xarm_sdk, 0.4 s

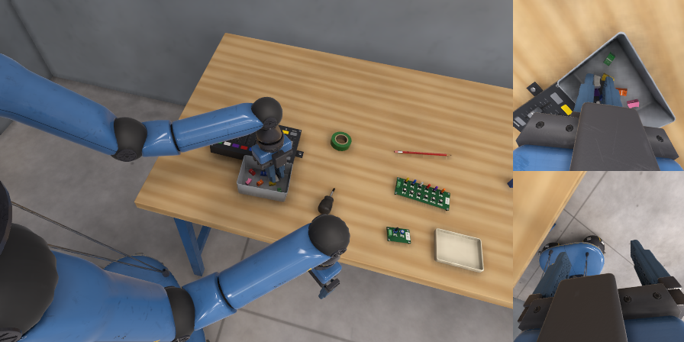R 491 -310 843, 0 0 -100, 0 -100 0, 94. L 600 -41 839, 7 -19 -98, -99 10 -9, 17. Camera 216 -433 1660, 35 44 -83, 81 -59 3
right.set_servo_cartesian([491.0, -310.2, 842.7, 180.0, 0.0, 0.0])
right.set_gripper_position(850)
left.set_servo_cartesian([600.1, -41.4, 838.8, -174.7, -10.4, -96.7])
left.set_gripper_position(154)

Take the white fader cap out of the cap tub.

left.set_servo_cartesian([601.2, -42.4, 830.4, -174.8, -10.4, -96.7])
